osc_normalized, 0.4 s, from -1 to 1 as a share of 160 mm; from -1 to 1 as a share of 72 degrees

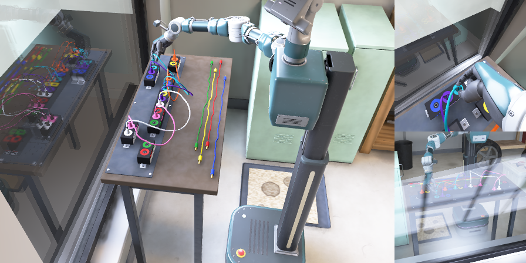R 681 -509 93, 26 53 -81, 62 -73 -28, 0, tips 4 38 123, 17 56 125, 6 45 63, -10 43 55, -22 42 51. Base. Camera 196 1061 1120, 12 -72 -69, -99 -16 0

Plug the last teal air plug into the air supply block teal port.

[0.000, 0.010, 0.017, -0.003, -0.006, -0.137, 1.00, 0.000, 0.000, 0.000, 0.000, 0.000, 0.000, 0.000, 0.000, 0.000, 0.000, 0.000, 0.000, 0.000, 0.000, 0.000, 0.000, 0.000, 0.000]
